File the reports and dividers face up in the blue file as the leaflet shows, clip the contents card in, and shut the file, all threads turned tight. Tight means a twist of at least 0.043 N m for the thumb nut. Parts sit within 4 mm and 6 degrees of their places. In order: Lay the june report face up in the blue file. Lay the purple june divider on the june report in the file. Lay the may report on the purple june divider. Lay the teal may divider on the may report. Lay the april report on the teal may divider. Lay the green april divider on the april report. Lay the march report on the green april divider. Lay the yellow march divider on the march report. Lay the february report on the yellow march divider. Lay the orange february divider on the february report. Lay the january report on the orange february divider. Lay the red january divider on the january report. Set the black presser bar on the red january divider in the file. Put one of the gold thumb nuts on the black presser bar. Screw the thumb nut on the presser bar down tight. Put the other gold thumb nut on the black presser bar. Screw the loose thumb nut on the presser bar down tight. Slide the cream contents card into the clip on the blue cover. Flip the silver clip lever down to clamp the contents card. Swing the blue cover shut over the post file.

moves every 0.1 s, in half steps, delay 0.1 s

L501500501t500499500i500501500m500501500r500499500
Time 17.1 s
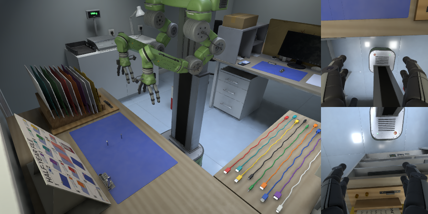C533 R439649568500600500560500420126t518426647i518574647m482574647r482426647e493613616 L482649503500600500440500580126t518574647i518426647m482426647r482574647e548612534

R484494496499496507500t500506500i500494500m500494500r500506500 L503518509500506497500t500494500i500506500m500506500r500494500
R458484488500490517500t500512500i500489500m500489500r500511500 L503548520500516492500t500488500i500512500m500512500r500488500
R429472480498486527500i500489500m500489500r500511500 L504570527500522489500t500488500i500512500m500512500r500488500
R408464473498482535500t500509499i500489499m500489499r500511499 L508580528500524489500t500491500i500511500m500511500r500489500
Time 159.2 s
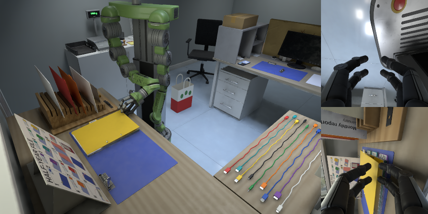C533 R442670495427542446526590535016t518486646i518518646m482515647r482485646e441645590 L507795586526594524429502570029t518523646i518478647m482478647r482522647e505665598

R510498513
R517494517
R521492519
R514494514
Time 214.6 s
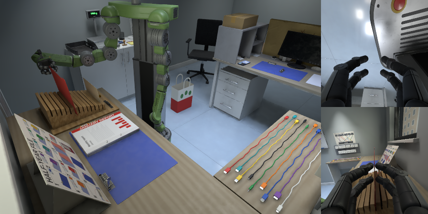C533 R333620530564500423423507436001t519492647i518509647m482509647r482490646e363631609 L506795586526594524429502570029t518523646i518478647m482478647r482522647e505665598

Rt500506497i500493497m500493497r500506498
Rt500517491i500478488m500478488r500521489
Rt500526483i500466476m500466476r500533477
Rt499529481i500463472m500462472r500536473
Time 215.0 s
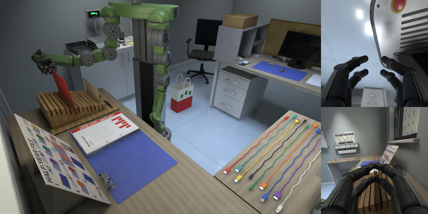C533 R334620530564500423423507436000t519494647i518506646m482506646r482494646e363631609 L506795586526594524429502570029t518523646i518478647m482478647r482522647e504665598

Rm500463473r500535474
R503498503t500527482r500534475
R506498503
hold
hold
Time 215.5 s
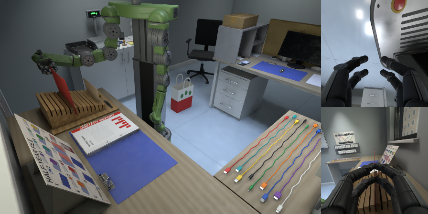C533 R334620530564500423423507436000t519495646i518505646m482505646r482495645e363631609 L506795586526594524429502570029t518523646i518478647m482478647r482522647e505665598

hold
R500472503
R496444504
R496416501500500497500
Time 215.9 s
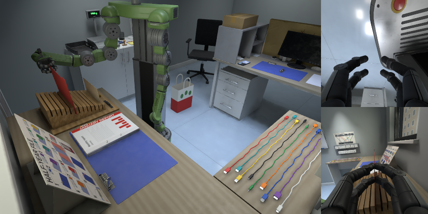C533 R334616530564500423423507436000t519495646i518506646m482505646r482495645e363630609 L506795586526594524429502570029t518523646i518478647m482478647r482522647e504665598

R499402496497500494500
R506394486493500493500e489460489
R513396476489502491500e496464484 Le499498496
R524398468487504490500
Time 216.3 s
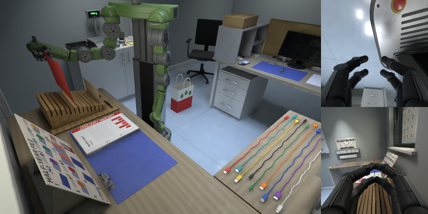C533 R333596528564496423424508436000t519495646i518506646m482505646r482495645e360623608 L506795586526594524429502570029t518523646i518478647m482478647r482522647e504665598

R534404463487504487500
R553424456489508483500
R571446450490512479500
R585466444492514474500
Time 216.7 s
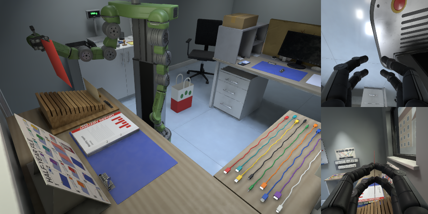C533 R342578519559484421422511439000t519495646i518506646m482505646r482495645e363620604 L506795586526594524429502570029t518523646i518478647m482478647r482522647e504665598

R594478441492514474500
R594484441493516473500
R592486440492516472500
R592488440492516472500
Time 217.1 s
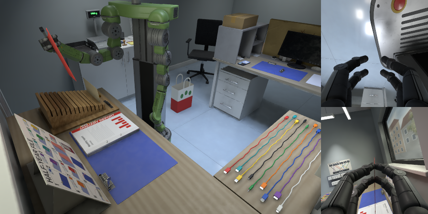C533 R360572505546470417419523446000t519495646i518506646m482505646r482495645e379627604 L506795586526594524429502570029t518523646i518478647m482478647r482522647e504665598

R594490441492518472500e573520512 Le501500501
R595494443493518470500e569518513
R595498443492518469500e561524505
R597498441490518467500e552524496
